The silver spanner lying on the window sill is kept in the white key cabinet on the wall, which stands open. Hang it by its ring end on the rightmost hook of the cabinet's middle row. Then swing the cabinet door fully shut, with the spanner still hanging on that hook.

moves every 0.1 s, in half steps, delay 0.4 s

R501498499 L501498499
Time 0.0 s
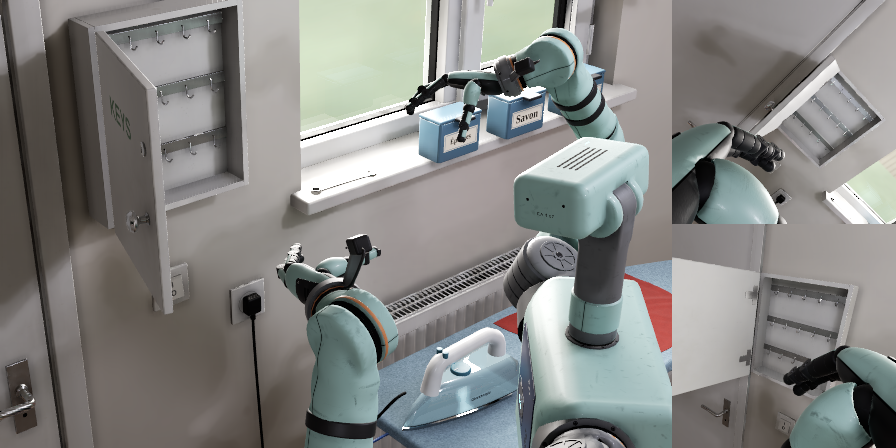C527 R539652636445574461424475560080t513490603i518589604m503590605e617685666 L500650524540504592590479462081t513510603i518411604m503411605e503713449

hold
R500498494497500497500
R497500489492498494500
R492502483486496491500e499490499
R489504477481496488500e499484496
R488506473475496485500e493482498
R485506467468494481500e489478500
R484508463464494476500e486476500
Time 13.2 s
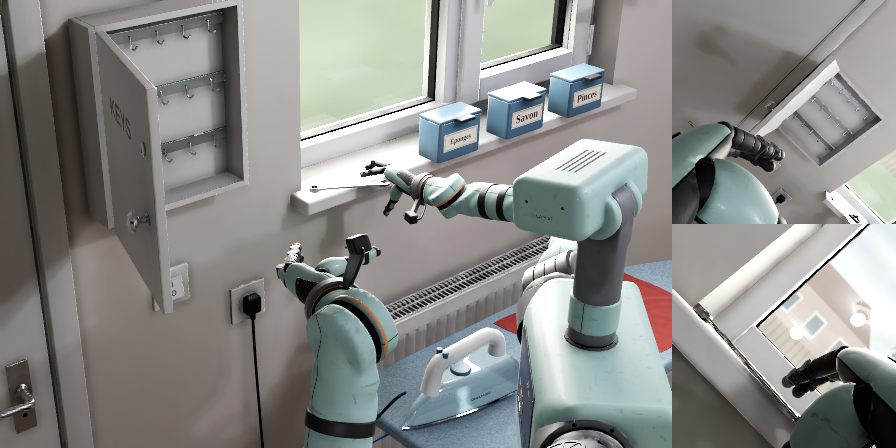C527 R521739758449569552452427549079t513493604i518584606m503586605e608714675 L500650524540505592590479462081t513510603i518411604m503411605e503713449

R503492497512498513500t500502499m500495500
R504492499512498513500t500504500i500496500m500495500
R504494499511498512500m500499500
R503494497511498512500t500515500i500489500m500495500e463566475
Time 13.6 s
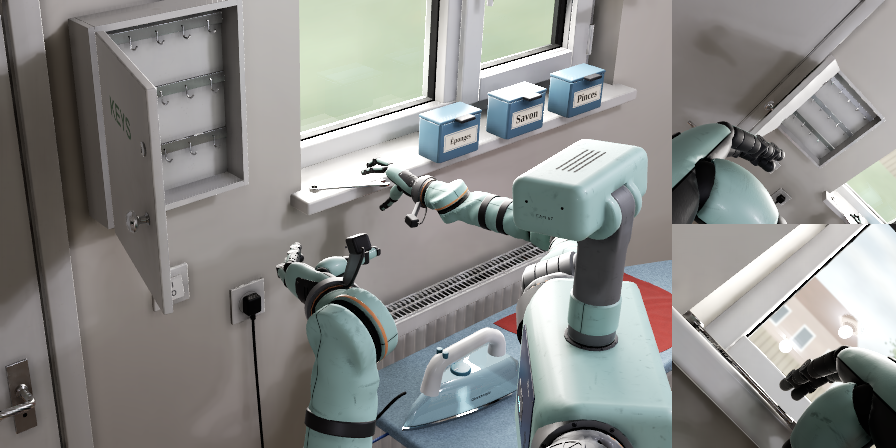C527 R521738758444562555456421544071t513499605i518582606m503582605e608725674 L500650524540505592590479462081t513510603i518411604m503411605e503713449

R504494496512498513500t500504500i500496500
R504496496512498513500t500503500i500496500m500495500
R504496496512498513500t500503500i500495500m500495500
R503494497511498512500t500503500i500495500m500495500
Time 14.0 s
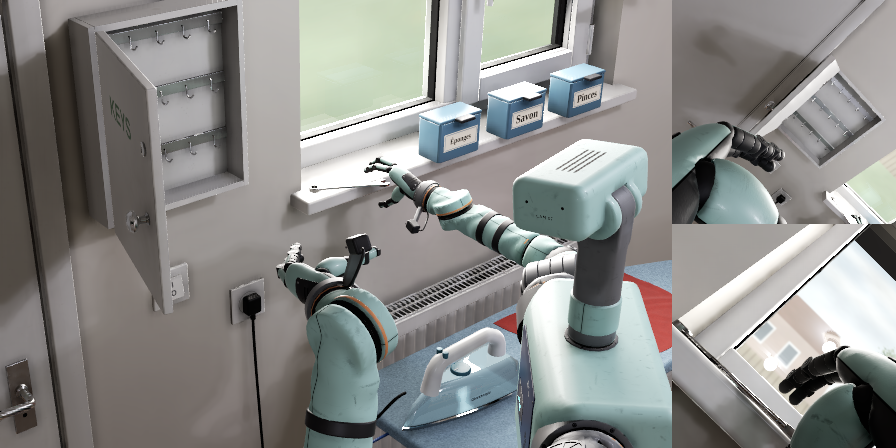C527 R521736759438551559463414536063t513502605i518577605m503577605e604739670 L500650524540505592590479462081t513510603i518411604m503411605e503713449

R503494497510500510500i500495500m500495500
R503494497510500510500t500503500i500496500m500495500
R503494497510498510500t500504500i500495500m500495500
R503494497508498509500i500495500m500495500
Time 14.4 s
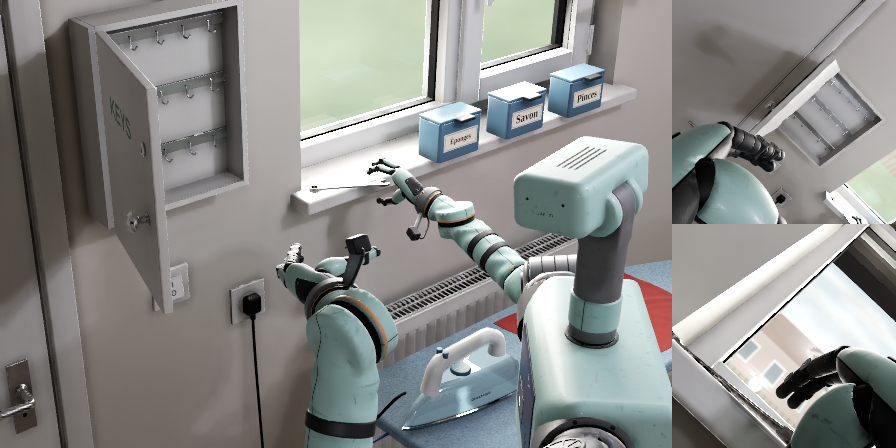C527 R521735759432538562472408526048t513509605i518569605m503571605e592753664 L500650524540505592590479462081t513510603i518411604m503411605e503713449

R503494497507500507500t500504500m500495500
Rt500502500i500499500m500499500
Rt500508499i500494499m500497500
Rt500502500i500499500m500499500
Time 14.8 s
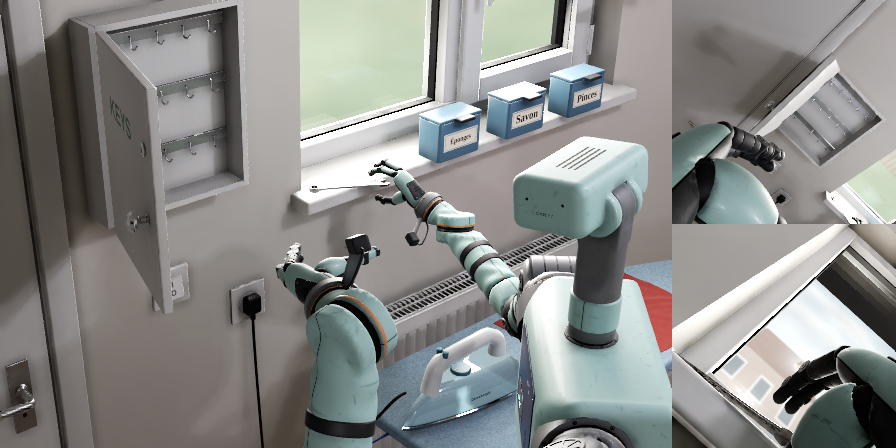C527 R521735759429530564478405520040t513512605i517565605m503566605e587756662 L500650524540505592590479462081t513510603i518411604m503411605e503713449

R503494497t500504499i500497499m500498499
Rt500499500i500502500m500499500
hold
R501496499t500503500i500497500m500496500
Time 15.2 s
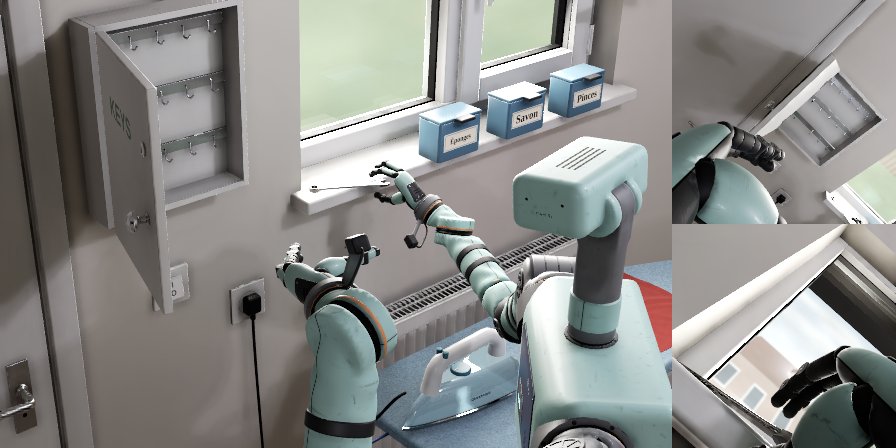C527 R521735759428526564481403517033t513516605i517561605m503563605e584756661 L500650524540505592590479462081t513510603i518411604m503411605e503713449

R499500501i500497500m500495500
R499500501t500504500i500496500
Rt500504500i500497500m500496500
Ri500497500m500495500
Rt499503500i500497500
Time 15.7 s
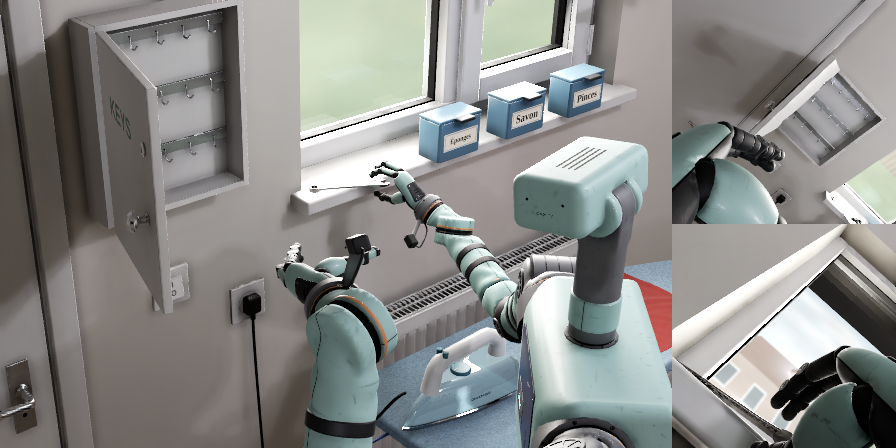C527 R521735759428526564481403518026t513520604i517558605m504559605e584756662 L500650524540505592590479462081t513510603i518411604m503411605e503713449

Rt499503500i500497500m500495500
Rt500504500i500496500m500495500
Rt500504500m500495500
Rt500504500i500496500m500495500
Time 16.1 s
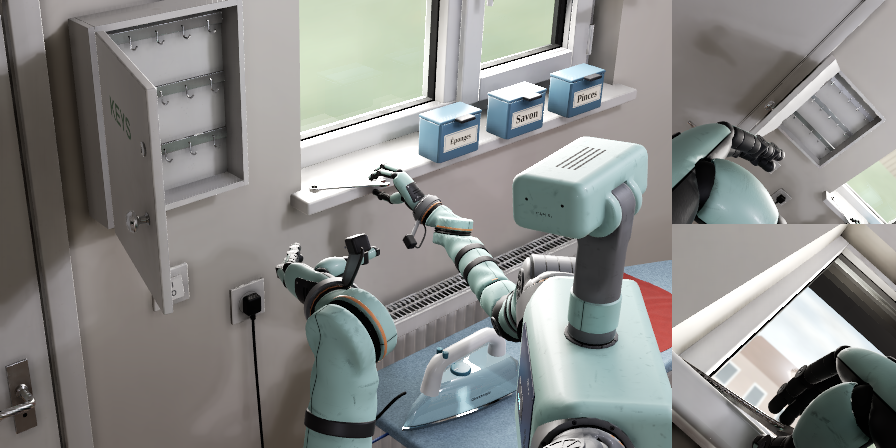C527 R521735760428526564481403518016t513524604i517554605m504553605e583756662 L500650524540505592590479462081t513510603i518411604m503411605e503713449

Rt500504500i500496500m499500500
Rt500504500i500496500m500501500
Rt500504500i500496500
Rt500504500i500496500
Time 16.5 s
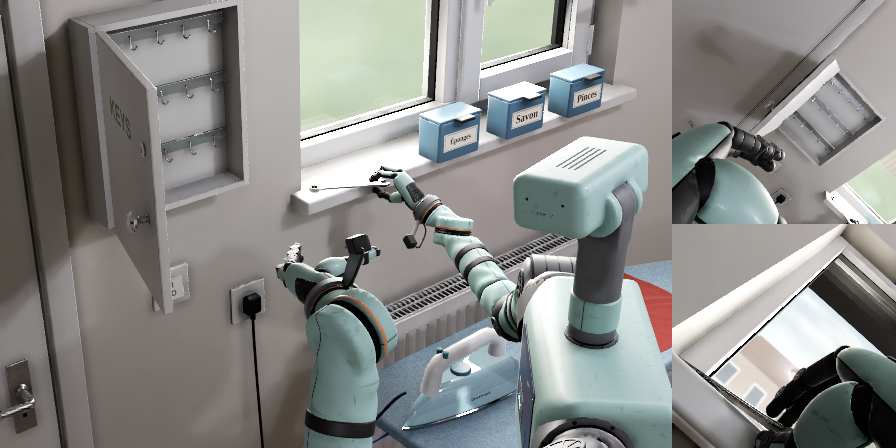C527 R521735760428526564481403518009t513528604i517551605m504548605e583756662 L500650524540505592590479462081t513510603i518411604m503411605e503713449

Rt500501500i500499500m500499500
Rt501512496i500493497m500495498
Rt503523489i499485493m500491496
Rt504529483i499480489m501489494
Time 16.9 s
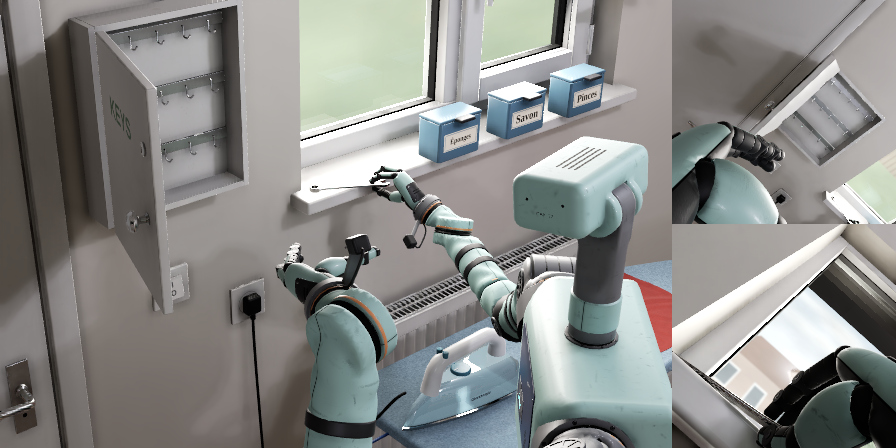C527 R521735759428526564481403518004t513531605i517547605m503549606e583756662 L500650524540505592590479462081t513510603i518411604m503411605e503713449

hold
Rt503527485i499479489m501490495
Ri499478489
hold
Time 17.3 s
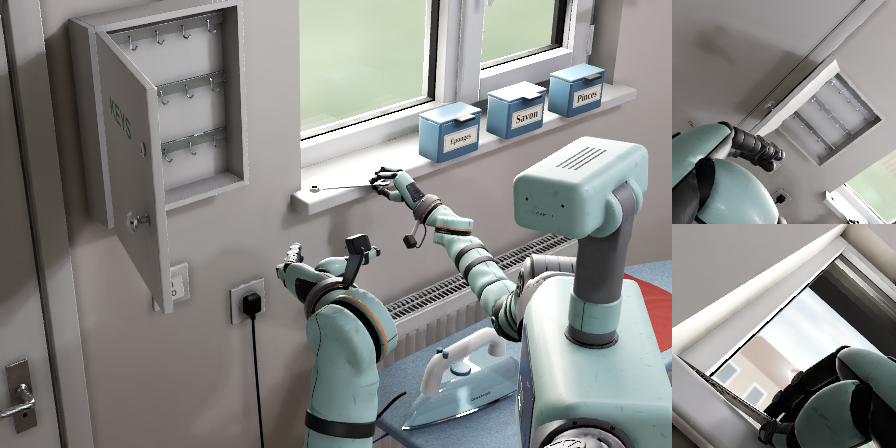C527 R521735760428526564481403518000t513535604i517547605m503547605e583756662 L500650524540505592590479462081t513510603i518411604m503411605e503713449

Rt502526486
hold
hold
hold
hold
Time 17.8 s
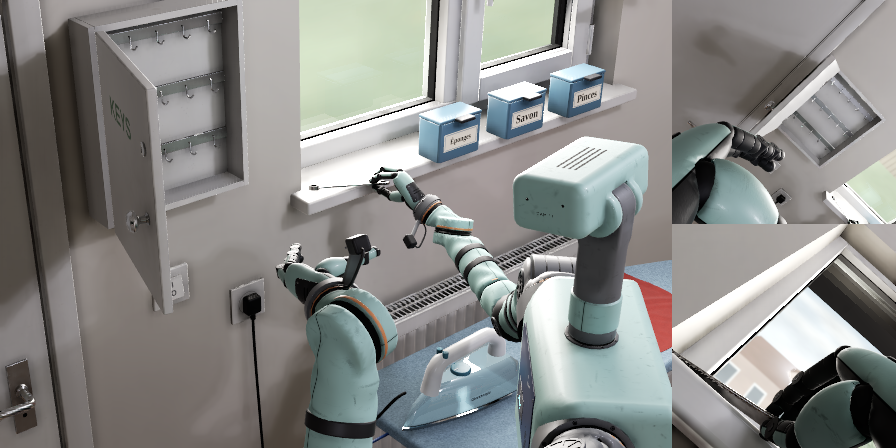C527 R521735759428526564481403518000t514535603i518547605m504546605e583756662 L500650524540505592590479462081t513510603i518411604m503411605e503713449

hold
R501494499
R501490499
R503484497503500500500
R503474497506500503500
R503468497508500509500
R503464497512500513500
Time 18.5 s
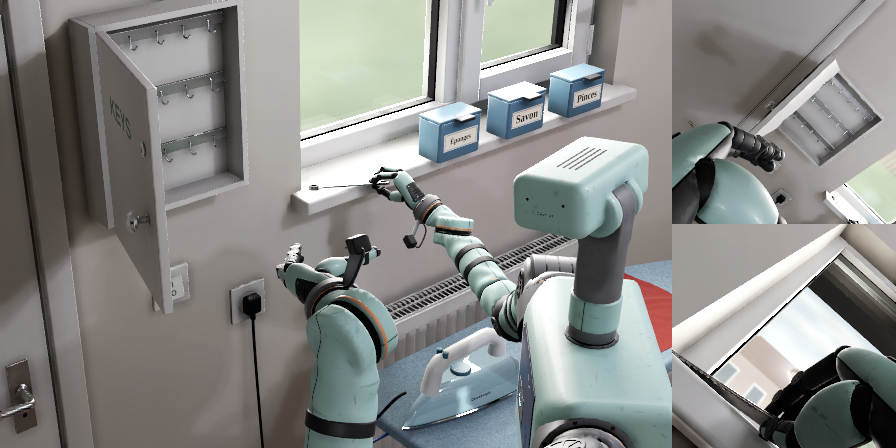C527 R521735760428526564481403518000t514535603i518547605m504546605e583756662 L500650524540505592590479462081t513510603i518411604m503411605e503713449

R504464496514500515500
R502470496511500514500
R502480496507500510500
R503490497i498480489m500487493
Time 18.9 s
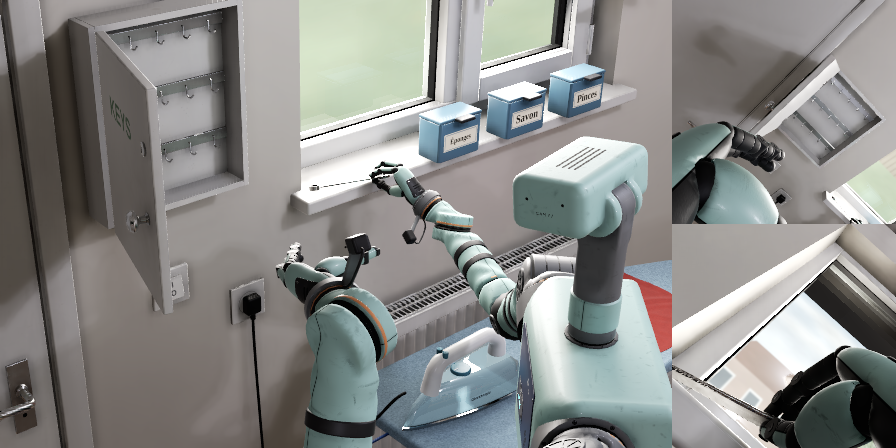C527 R521731760427521565484402514000t514535603i518546605m504546605e582755662 L500650524540505592590479462081t513510603i518411604m503411605e503713449

hold
R503494497
hold
hold
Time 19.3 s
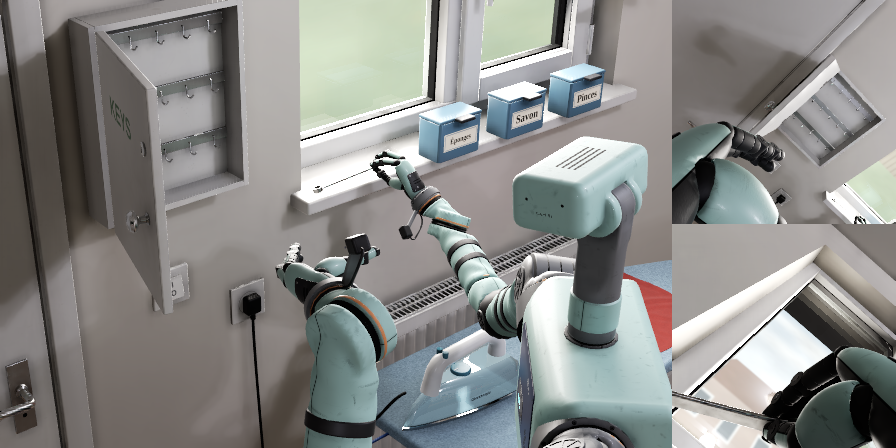C527 R521725760426509566493400506000t512536603i518545605m504548606e576755662 L500650524540505592590479462081t513510603i518411604m503411605e503713449

R501492499t506525486
R499488501500502500500
R498482504500506500500
R500478506501506501500
R498476507501506501500
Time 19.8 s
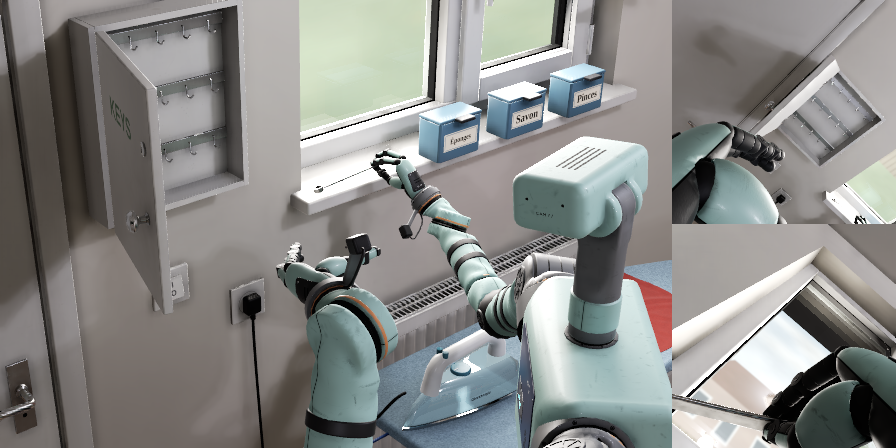C527 R521725760426509566494400506000t511536603i518545605m505548606e576755662 L500650524540505592590479462081t513510603i518411604m503411605e503713449

R497478506500506500500
R498482504
R501486501500504500500
R501490499
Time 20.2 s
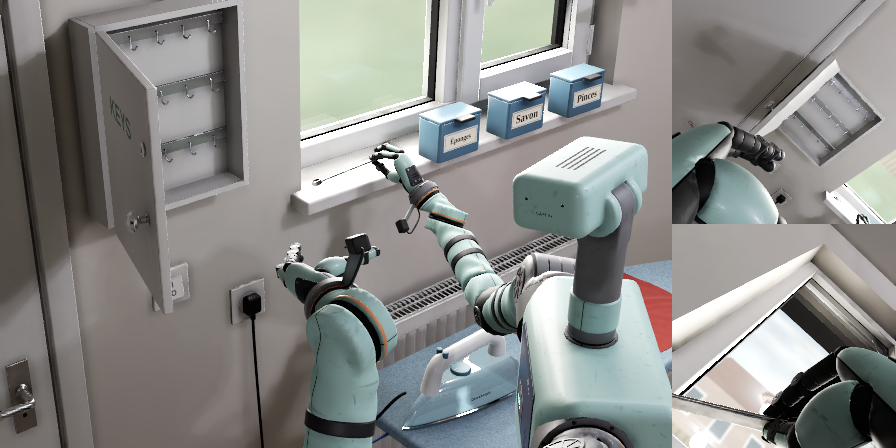C527 R520721762429508569494400506000t512535603i518545605m505548606e574753664 L500650524540505592590479462081t513510603i518411604m503411605e503713449

hold
hold
Rt507525487m499486492
hold
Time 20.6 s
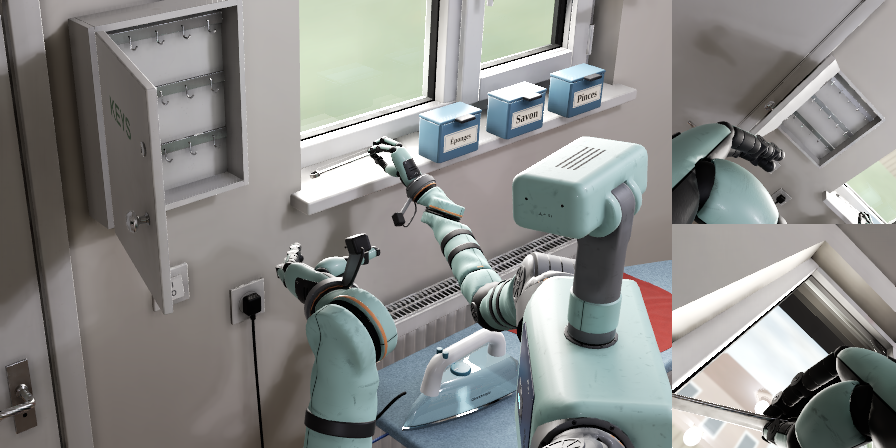C527 R520719763431509571494400507000t512535603i518545605m505548606e574752664 L500650524540505592590479462081t513510603i518411604m503411605e503713449

R504492493496498504500
R506488486489494505500m504489495
R502484476481490509500
R498480466476488515500
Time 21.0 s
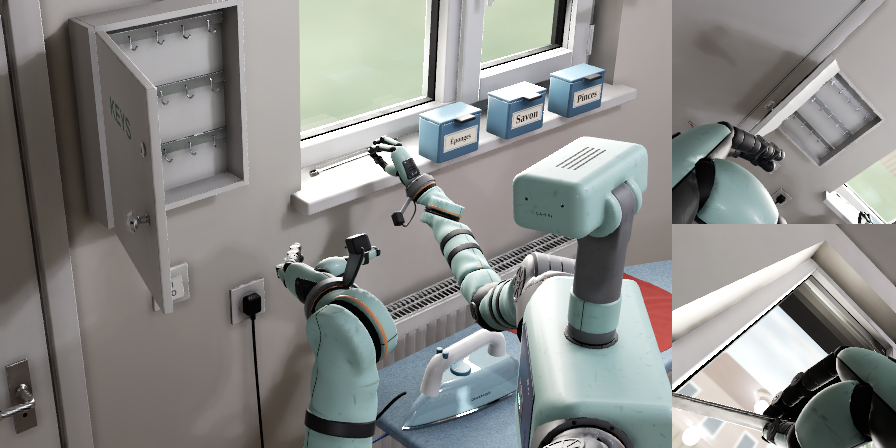C527 R519719763431509572494400507000t512535603i517545605m500547605e574752664 L500650524540505592590479462081t513510603i518411604m503411605e503713449

R490476454471486516500
R479474446470484518500
R469472438470482520500
R462472434468482522500t503526486m499489494
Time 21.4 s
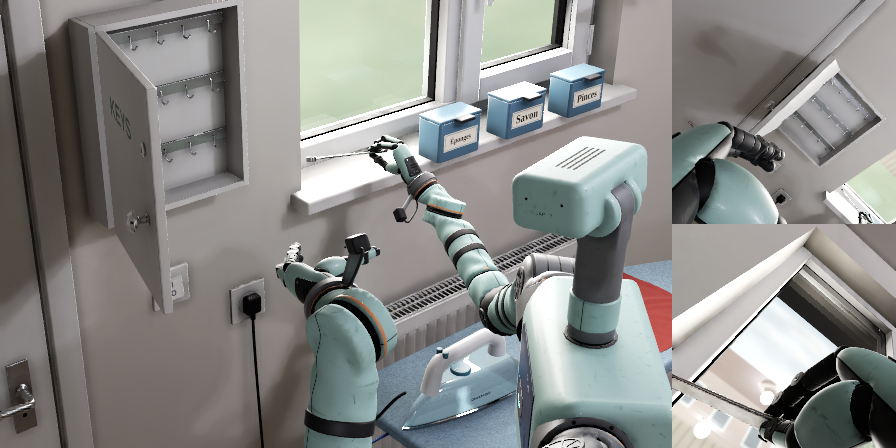C527 R519717759426513566499402517000t514535604i518545605m504546605e578754663 L500650524540505592590479462081t513510603i518411604m503411605e503713449

R457474431468482519500
R454476428468482519500
R455476427468480519500
R457474428470480518500e512476513
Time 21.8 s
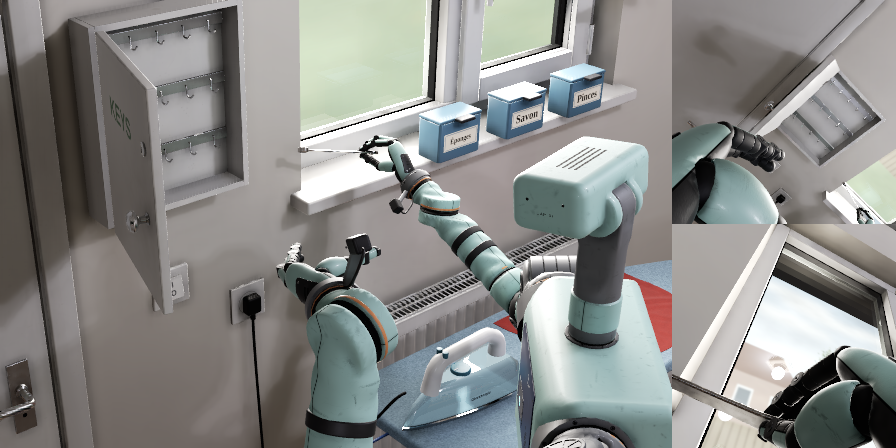C527 R513712747417516554509409541000t515535604i518545605m505546605e591754663 L500650524540505592590479462081t513510603i518411604m503411605e503713449

R458472429468480516500e505474514
R461472432467480515500
R465472437468478513500
R466474438468478513500
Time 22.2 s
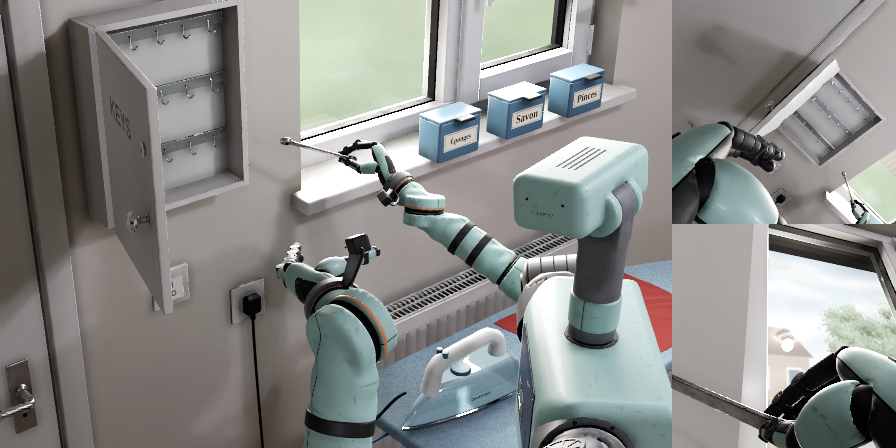C527 R501707729408514535514426566000t514535604i518545605m503546605e598748666 L500650524540505592590479462081t513510603i518411604m503411605e503713449

R468472442468480513500
R470472445468480513500
R473472448467478512500e485480514
R473474451467478512500e485478514
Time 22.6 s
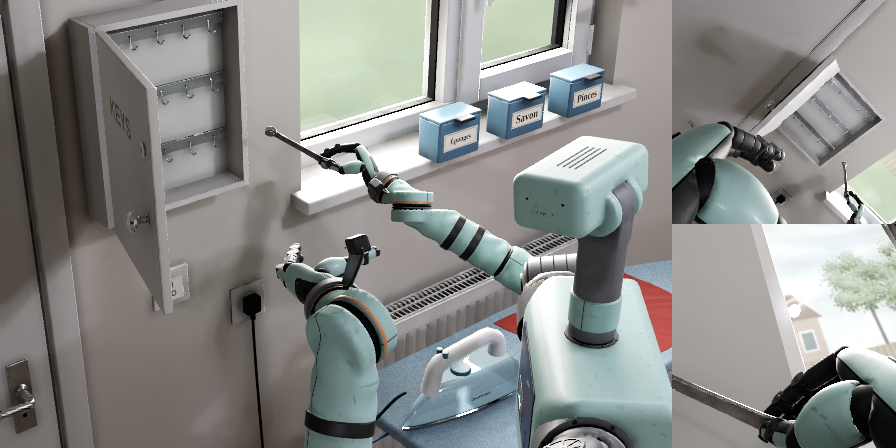C527 R493703716402511519509444582000t514535604i518545605m503546605e597745668 L500650524540505592590479462081t513510603i518411604m503411605e503713449

R473474454467480512500
R474474458467480509500
R474474461467480509500
R473476462466480510500
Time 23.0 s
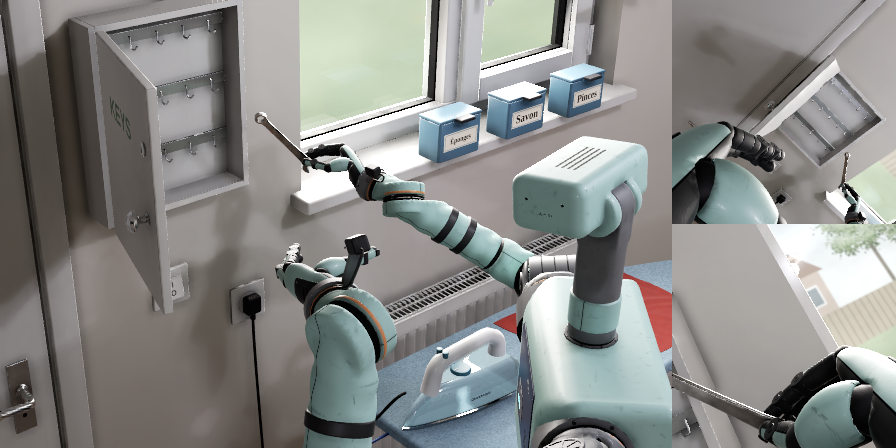C527 R485697703400503499498470595000t514535604i518545605m503546605e592741671 L500650524540505592590479462081t513510603i518411604m503411605e503713449

R473478465466480510500
R474478470466480510500
R472478474464480509500e474482508
R472480477466482508500t502526487i498479488m501490494e476482506
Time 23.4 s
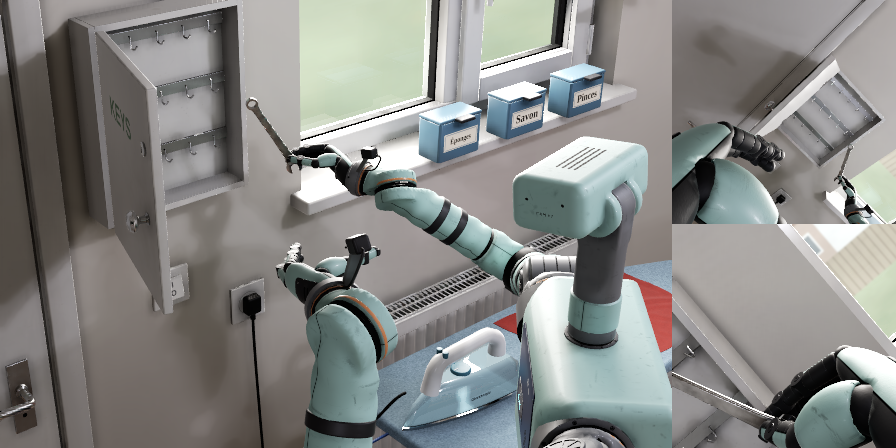C527 R479693695401495486487492599000t514535604i518545605m503546605e587739672 L500650524540505592590479462081t513510603i518411604m503411605e503713449

R474482478467482509500e472490502
R472484482466482510500e472494499
R472488488466482510500
R475488494466482510500
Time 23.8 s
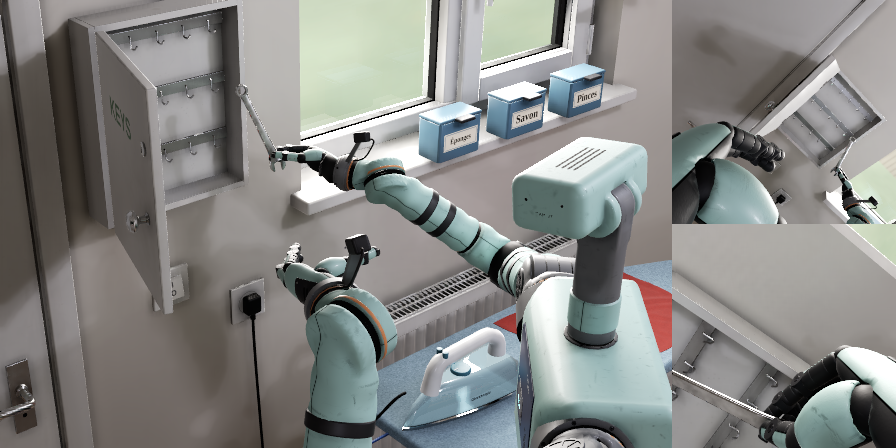C527 R472688688405481474470520593000t514535604i518545605m504546605e579736674 L500650524540505592590479462081t513510603i518411604m503411605e503713449

R477494499467484509500
R482496504471486508500
R489498505479490506500
R496498504486494505500
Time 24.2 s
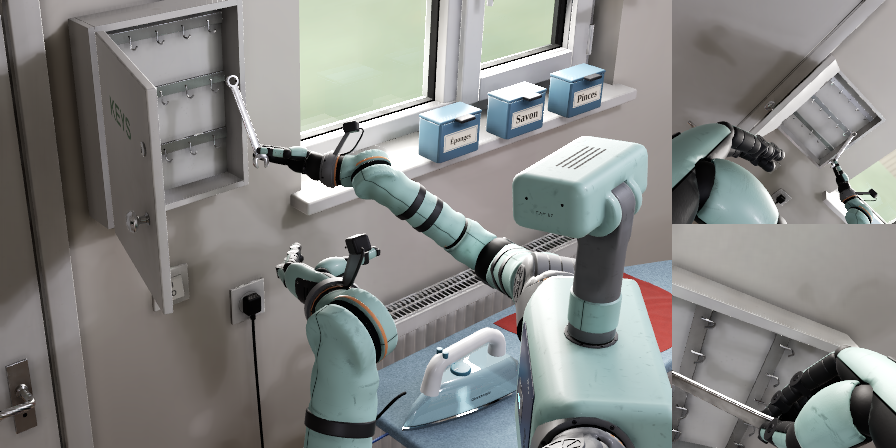C527 R466686685411468468457538582000t514534604i518545605m505546605e574734674 L500650524540505592590479462081t513510603i518411604m503411605e503713449

R499498501
R501496499
R503494497500500500500
hold
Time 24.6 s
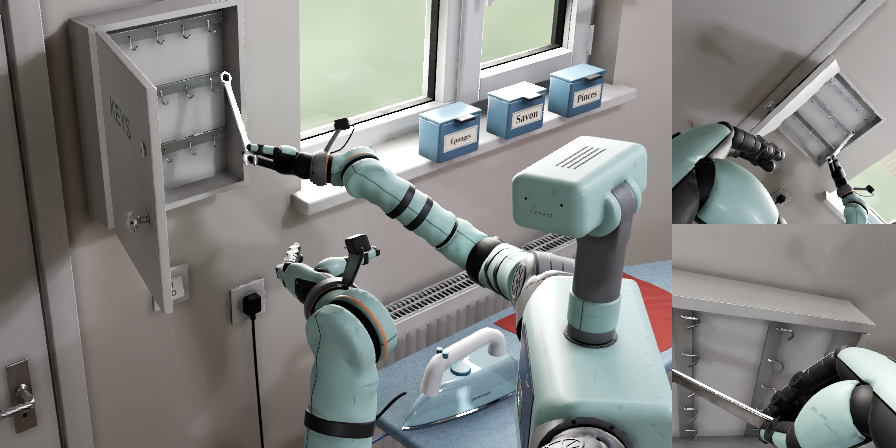C527 R462685686416457467447551568000t514534604i518545605m505546605e571734673 L500650524540505592590479462081t513510603i518411604m503411605e503713449

hold
R499502499493498501500
R496508501486498500500
R494512505483496500500
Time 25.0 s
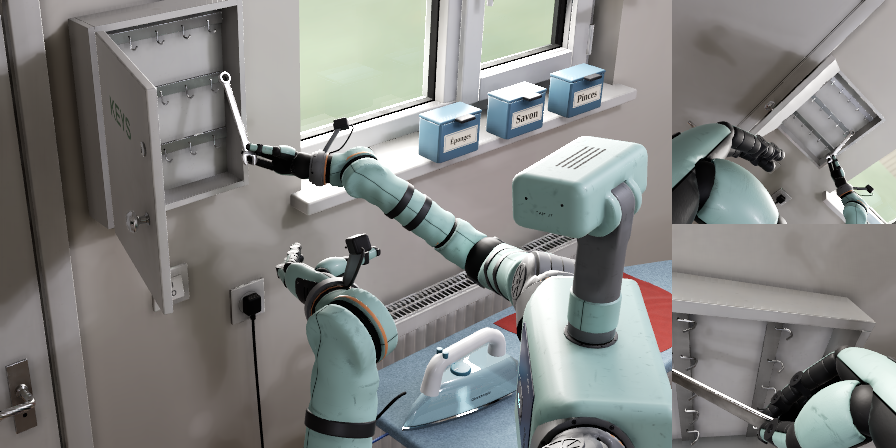C527 R462685687416456468447552567000t514534604i518545605m505546605e570734673 L500650524540505592590479462081t513510603i518411604m503411605e503713449

R491514508483496500500t503527486i498480489
R491512508489498500500
R494510508
R496510507
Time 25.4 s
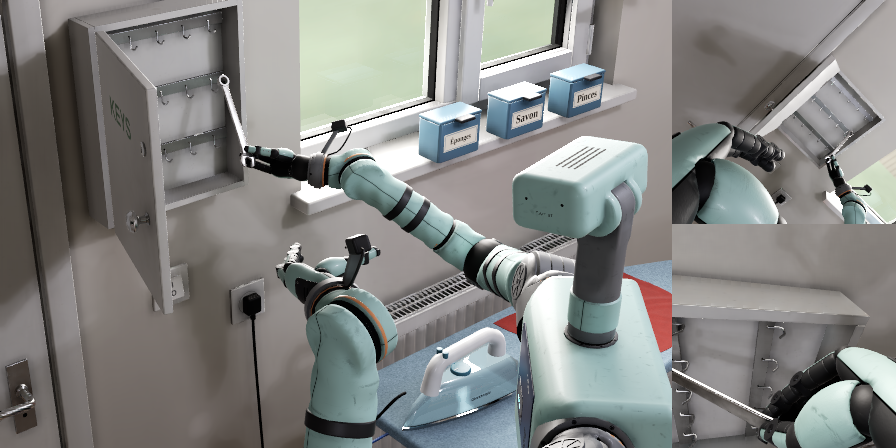C527 R461687688417454470446557562000t514534604i518545605m505546605e569735673 L500650524540505592590479462081t513510603i518411604m503411605e503713449

R496508507
R496506504
R496506504
R497504503
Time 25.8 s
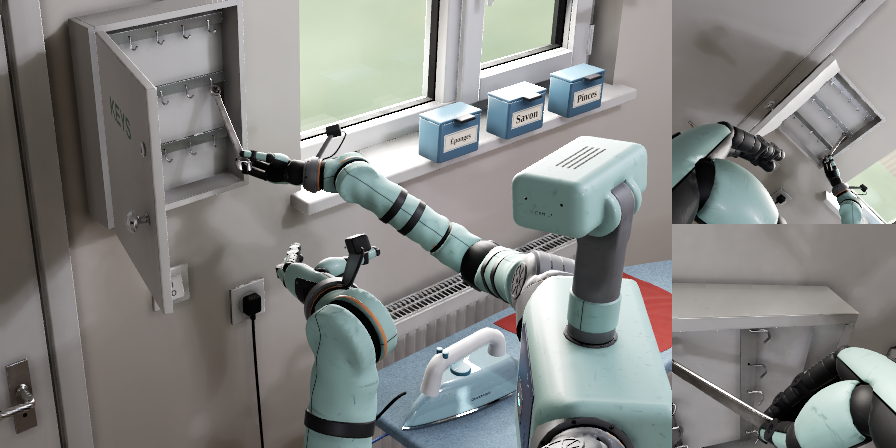C527 R458691690417452472445561557000t514534604i517545605m505545604e568736672 L500650524540505592590479462081t513510603i518411604m503411605e503713449

R500502500
hold
hold
hold
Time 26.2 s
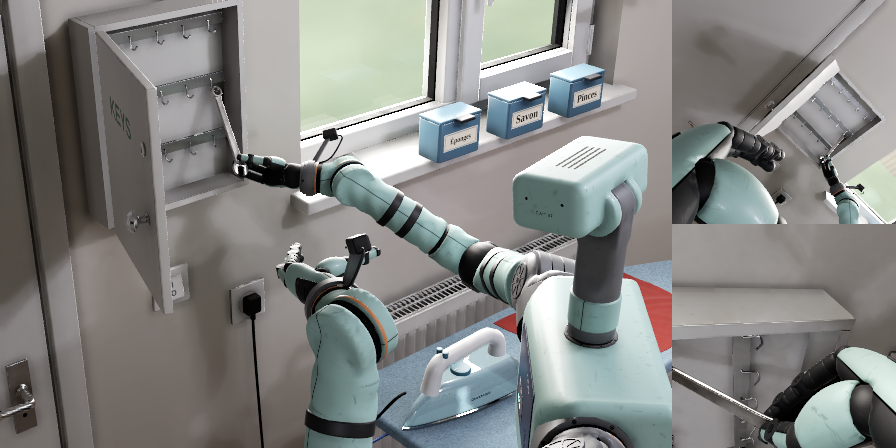C527 R457693692417452472445561557000t513534604i517545605m505546605e567736672 L500650524540505592590479462081t513510603i518411604m503411605e503713449

R503496497t502514494i500489495m499495497
Rt501500500i500499500m500499500
Rt500499500i500501500m500501500
R504496499499500501500t500499500i499502500m501501500
Rt500499500i499502500m501502500
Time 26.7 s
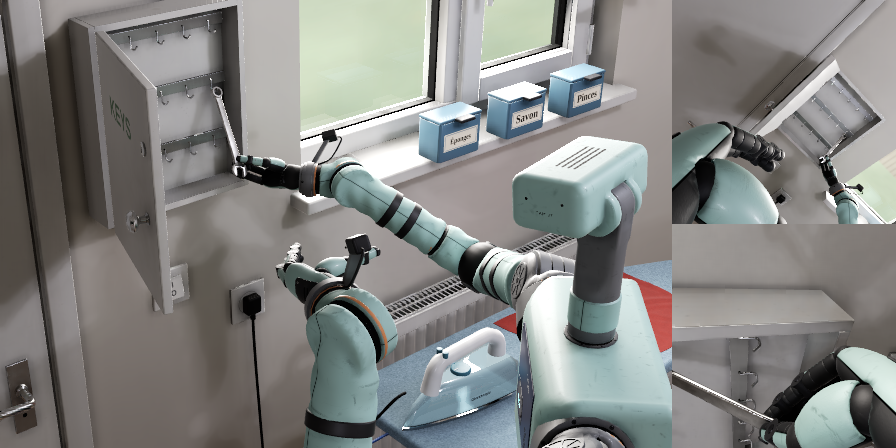C527 R457693692417452472445561557000t513534604i517545605m505546605e567736672 L500650524540505592590479462081t513510603i518411604m503411605e503713449

R503496497500500500500t500498500i500503500m500503500
Rt500495500i500505500m499505500
Ri501504500m499505500
Rm499503500
